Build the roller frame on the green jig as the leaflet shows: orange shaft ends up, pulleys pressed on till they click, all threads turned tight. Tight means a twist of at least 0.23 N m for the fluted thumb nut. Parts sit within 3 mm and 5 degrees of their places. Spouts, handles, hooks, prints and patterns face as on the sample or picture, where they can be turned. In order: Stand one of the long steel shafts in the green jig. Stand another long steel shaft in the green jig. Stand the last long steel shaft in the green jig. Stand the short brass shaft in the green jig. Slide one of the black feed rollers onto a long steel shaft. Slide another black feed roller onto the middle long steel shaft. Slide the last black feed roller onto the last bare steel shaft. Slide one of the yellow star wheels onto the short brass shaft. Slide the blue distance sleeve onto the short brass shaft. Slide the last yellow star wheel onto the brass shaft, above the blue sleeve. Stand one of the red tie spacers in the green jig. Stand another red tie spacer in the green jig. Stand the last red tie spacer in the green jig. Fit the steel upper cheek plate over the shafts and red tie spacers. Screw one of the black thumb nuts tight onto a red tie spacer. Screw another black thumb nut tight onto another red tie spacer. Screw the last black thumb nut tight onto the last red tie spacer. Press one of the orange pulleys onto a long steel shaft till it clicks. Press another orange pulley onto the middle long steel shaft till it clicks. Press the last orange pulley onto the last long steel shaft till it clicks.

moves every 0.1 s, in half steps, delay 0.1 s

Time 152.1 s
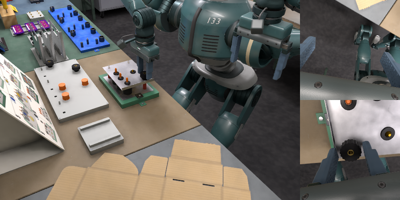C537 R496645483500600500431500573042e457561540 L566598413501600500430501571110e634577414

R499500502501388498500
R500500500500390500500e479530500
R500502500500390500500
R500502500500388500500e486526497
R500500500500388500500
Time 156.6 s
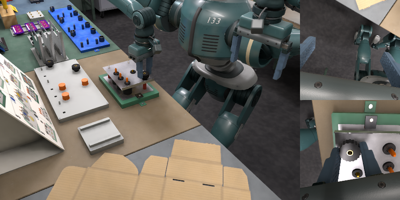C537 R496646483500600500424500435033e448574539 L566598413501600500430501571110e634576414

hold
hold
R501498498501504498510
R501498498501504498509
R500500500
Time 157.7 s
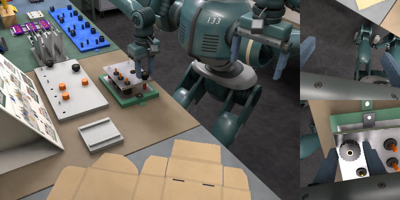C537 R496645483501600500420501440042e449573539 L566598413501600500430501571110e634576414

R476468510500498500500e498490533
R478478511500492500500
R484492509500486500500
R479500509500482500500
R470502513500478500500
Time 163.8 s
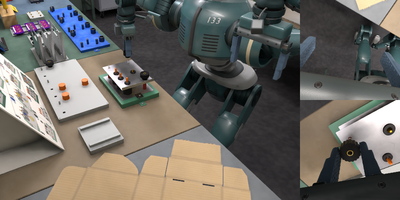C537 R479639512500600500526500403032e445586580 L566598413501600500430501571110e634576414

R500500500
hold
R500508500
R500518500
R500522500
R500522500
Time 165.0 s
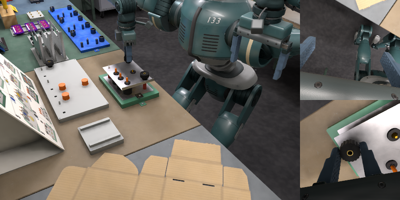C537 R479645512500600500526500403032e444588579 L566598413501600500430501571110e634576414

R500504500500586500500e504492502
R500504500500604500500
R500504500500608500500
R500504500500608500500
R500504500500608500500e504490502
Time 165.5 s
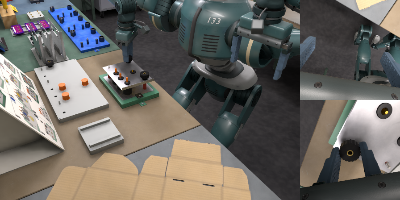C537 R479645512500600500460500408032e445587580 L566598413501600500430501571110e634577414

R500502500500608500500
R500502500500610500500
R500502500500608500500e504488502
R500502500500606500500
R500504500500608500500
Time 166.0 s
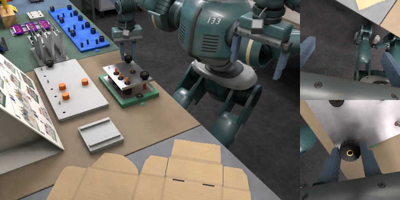C537 R479645512501600500402501481032e446585580 L566598413501600500430501571110e634576414

R500504500500608500500e504490500
R500502500500606500500
R500502500500606500500
R500502500500608500500e505488498
R500502500500606500500
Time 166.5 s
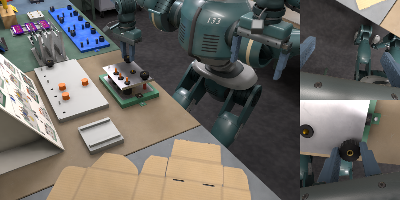C537 R479645512501600500429501571032e447583581 L566598413501600500430501571110e634576414

R500502500500606500500
R500502500500606500500e505486498
R500502500500608500500
R500502500500606500500
R500502500501596498500e507486499
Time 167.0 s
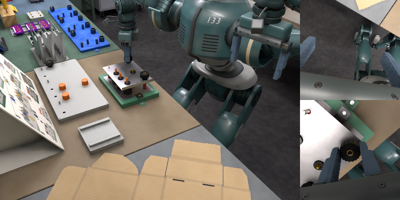C537 R479645512500600500518500598032e448579581 L566598413501600500430501571110e634576414

R501502498500582500500
R501502498500550500500
hold
hold
hold
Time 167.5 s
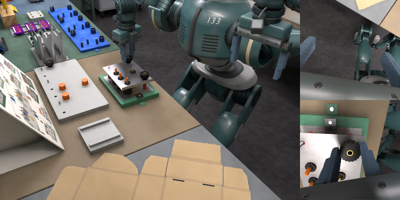C537 R479645513500600500569500572032e449577581 L566598413501600500430501571110e634576414

R500502500500500500510
hold
hold
hold
R500500500500474500500
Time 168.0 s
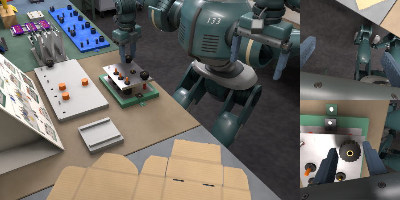C537 R479645512500600500570500572042e449577581 L566598413501600500430501571110e634576414

R500500500500430500500
R500500500500398500500
R500500500500386500500e496510500
R500500500500384500500
R500500500500386500500
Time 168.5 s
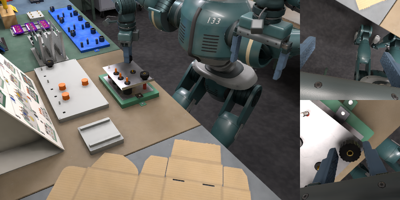C537 R479645512500600500503500600042e448579581 L566598413501600500430501571110e634576414

R500500500500386500500
R500500500500386500500e496508498
R500500500500386500500
R500500500500386500500
R500500500500386500500e496510498
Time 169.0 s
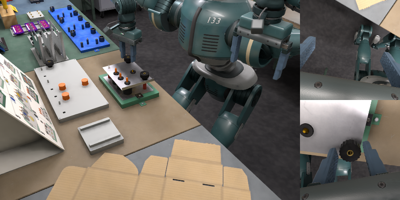C537 R479645512500600500415500553042e447583580 L566598413501600500430501571110e634576414

R500500500500386500500
R500500500500384500500
R500500500500384500500e497510501
R500500500500384500500
R500500500500386500500
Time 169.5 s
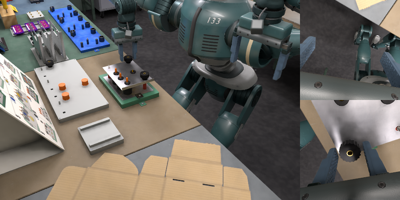C537 R479645512500600500412500453042e446586580 L566598413501600500430501571110e634576414

R500500500501386498500e496508498
R500500500500386500500
R500500500500386500500
R500500500500384500500e498506499
R500500500500386500500
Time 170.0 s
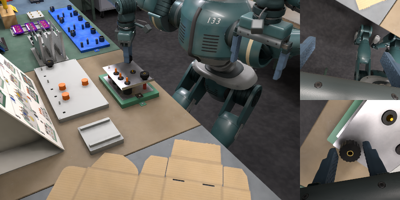C537 R479645512501600500495500400042e445588580 L566598413501600500430501571110e634576414

R500500500500386500500
R500500500500386500500e498506499
R500500500500386500500
R500500500500386500500
R500500500500384500500e498506499
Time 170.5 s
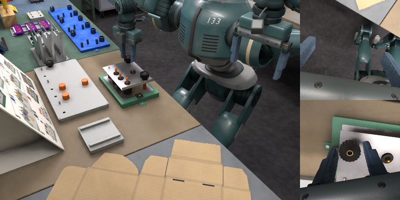C537 R479645512500600500584500446042e444590580 L566598413501600500430501571110e634576414

R500500500500390500500
R500500500500400500500
R500500500500428500500
R500500500500464500500
R500500500500490500500
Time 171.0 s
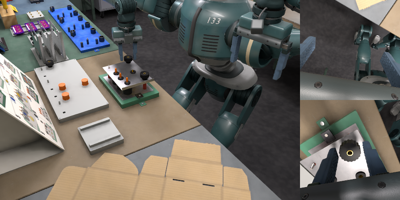C537 R479645512501600500597500525042e444592579 L566598413501600500430501571110e634576414

hold
R500500500500500500479
hold
hold
hold
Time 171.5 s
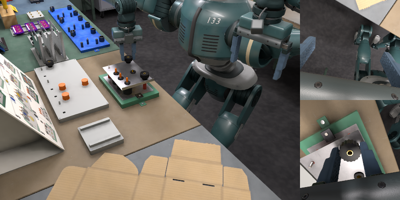C537 R479645512500600500596500527033e443592579 L566598413501600500430501571110e634576414

R500500500500526500500
R500500500500570500500e503492499
R500500500500602500500
R500500500500614500500e504488502
R500500500500614500500
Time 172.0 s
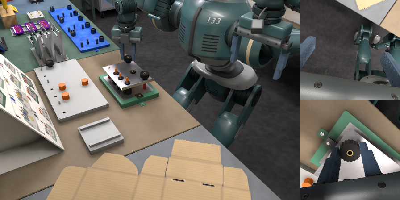C537 R479645512500600500597500474032e444591579 L566598413501600500430501571110e634576414

R500500500500614500500
R500500500500616500500e504490502
R500500500500616500500
R500500500500616500500
R500500500500616500500e502490501
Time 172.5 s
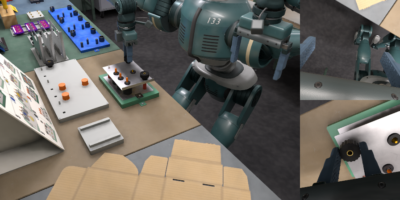C537 R479645512500600500526500404032e445589580 L566598413501600500430501571110e633577414

R500500500500614500500
R500500500500614500500
R500500500500614500500e504488502
R500500500500616500500
R500500500500616500500
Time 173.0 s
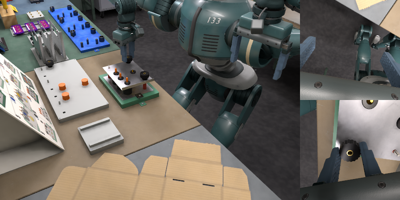C537 R479645512500600500431500428032e445587580 L566598413501600500430501571110e634576414

R500500500500614500500e504488500
R500500500500614500500
R500500500500616500500
R500500500500616500500e504488500
R500500500500614500500
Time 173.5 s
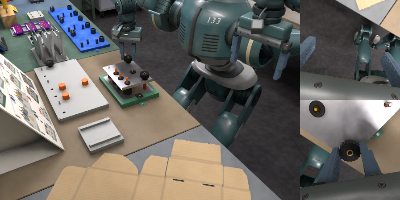C537 R479645512500600500403500524032e446584580 L566598413501600500430501571110e634576414

R500500500500614500500
R500500500500614500500e506486501
R500500500500616500500
R500500500500616500500
R500500500500616500500e506486501
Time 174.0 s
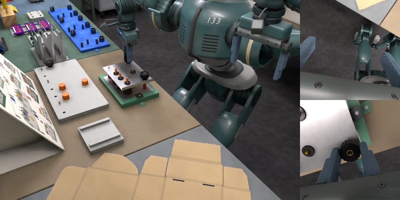C537 R479645512500600500472500596032e447581580 L566598413501600500430501571110e634576414

R500500500500614500500
R500500500500610500500
R500500500500600500500e505486498
R500500500500574500500
R500500500500536500500
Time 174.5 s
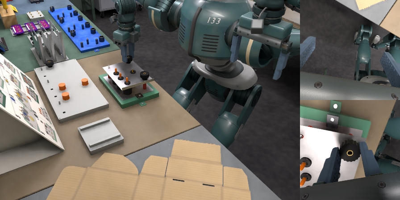C537 R479645512501600500563500578032e449578581 L566598413501600500430501571110e634576414

hold
hold
R500500500500498500510
hold
R500500500500500500500
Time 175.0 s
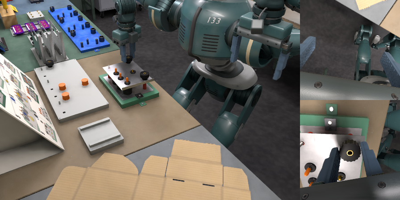C537 R479645512501600500569500572040e449577581 L566598413501600500430501571110e634576414

hold
R500500500500492500500
R500500500500454500500
R500500500500412500500
R500500500500390500500e496512500
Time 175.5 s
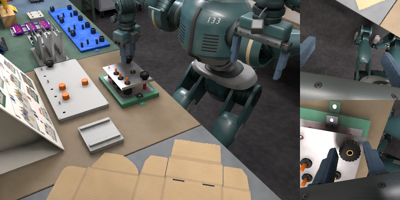C537 R479645512501600500552500585042e449578581 L566598413501600500430501571110e634576414

R500500500500386500500
R500498500500386500500
R500500500500384500500e496510500
R500500500500384500500
R500500500500384500500
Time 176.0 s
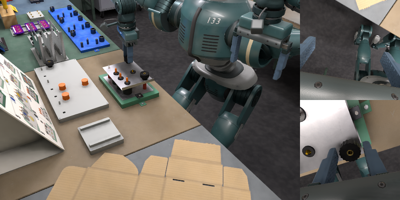C537 R479645512500600500453500588042e447581580 L566598413501600500430501571110e634576414

R500500500500384500500e496512500
R500500500498386499500
R500500500500386500500
R500502500500384500500e496508498
R500500500500384500500
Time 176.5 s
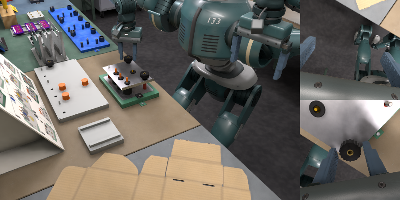C537 R479645512500600500400500503042e446585580 L566598413501600500430501571110e634577414

R500500500500386500500
R500500500500386500500e497508496
R500500500500384500500
R500500500500384500500
R500500500501386498500e497506501
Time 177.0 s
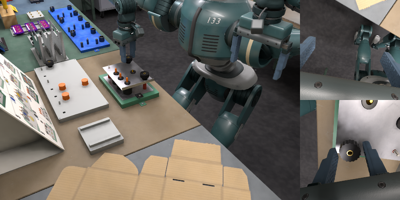C537 R479645512500600500447500416042e445587580 L566598413501600500430501571110e634576414

R500500500500386500500
R500500500500386500500
R500502500500384500500e497506501
R498500499500384500500
R500500500500386500500
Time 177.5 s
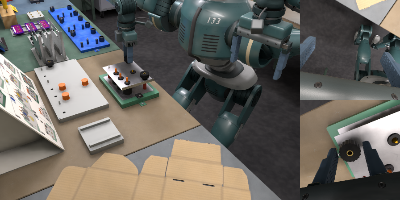C537 R479645512500600500546500411042e444589580 L566598413501600500430501571110e634576414

R500500500500384500500
R500500500500386500500e498506499
R500500500500388500500
R500500500500394500500
R500500500500408500500
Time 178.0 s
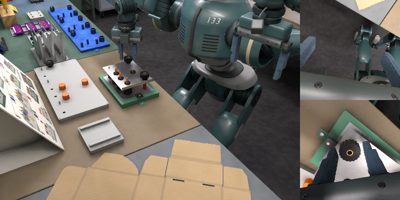C537 R479645512500600500600500493042e444591579 L566598413501600500430501571110e634576414

R500500500500444500500
hold
hold
R500500500500500500479
hold
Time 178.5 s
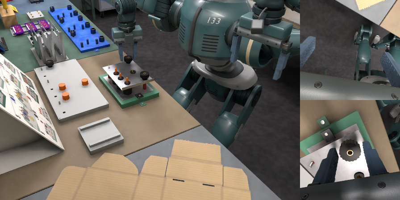C537 R479645512500600500596500527042e443593579 L566598413501600500430501571110e634576414

hold
hold
R500500500500508500500e502494501
R500500500500548500500e504488502
R500500500500590500500
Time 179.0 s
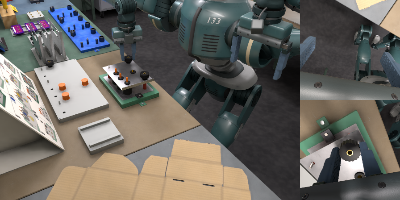C537 R479645512501600500598500522032e443592579 L566598413501600500430501571110e634576414

R500500500500610500500
R500500500500614500500e502492501
R500500500500614500500
R500500500500616500500
R500500500500614500500e504490502
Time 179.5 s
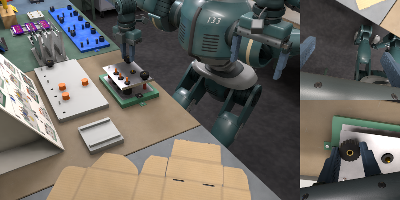C537 R479645512500600500571500430032e444590579 L566598413501600500430501571110e634576414

R500500500500614500500
R500500500500616500500
R500500500500616500500e504486500
R500500500500616500500
R500500500500616500500
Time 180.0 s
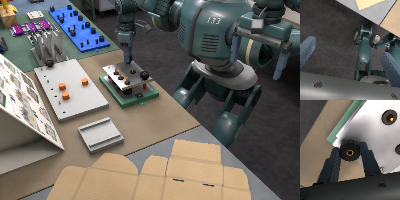C537 R479645512500600500475500403032e445588580 L566598413501600500430501571110e634576414

R501500498500614500500
R501500498500614500500e503488499
R501500498500614500500
R501500498500616500500
R501500498500614500500e504488502
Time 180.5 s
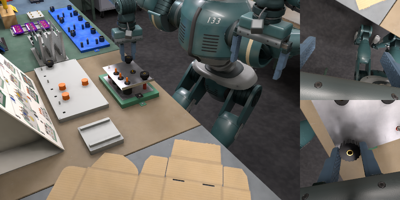C537 R479645513500600500404500472032e446586580 L566598413501600500430501571110e634576414

R501500498500616500500
R501500498500616500500e504486500
R501500498500614500500
R501500498500614500500
R501500498500616500500e504486500
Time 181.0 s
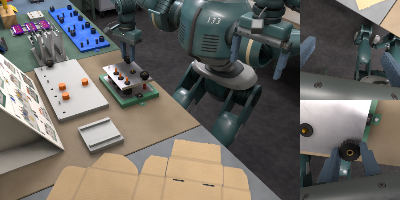C537 R479645513500600500427500569032e447583580 L566598413501600500430501571110e634576414

R501500498500616500500
R500500500500614500500e508482502
R500500500500614500500
R500500500500614500500
R500500500500604500500
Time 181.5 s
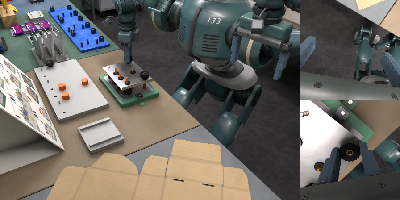C537 R479645512501600500523500597032e448579581 L566598413501600500430501571110e634576414

R500500500500588500500e506486501
R500500500500554500500
hold
R500500500500504500500
hold
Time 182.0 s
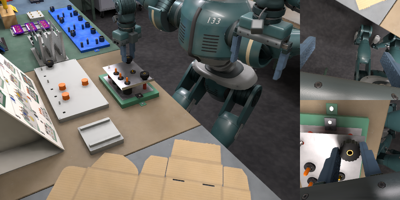C537 R479645512501600500568500573032e449577581 L566598413501600500430501571110e634576414

hold
R500500500500500500510
hold
hold
hold
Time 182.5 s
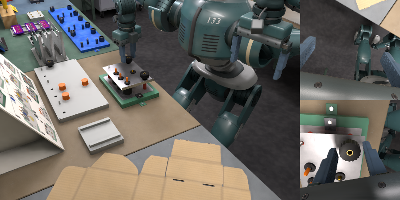C537 R479645512501600500569500573042e449577581 L566598413501600500430501571110e634576414

R500500500500492500500
R500500500500452500500
R500500500500412500500
R500500500500390500500
R500500500500386500500e496510500
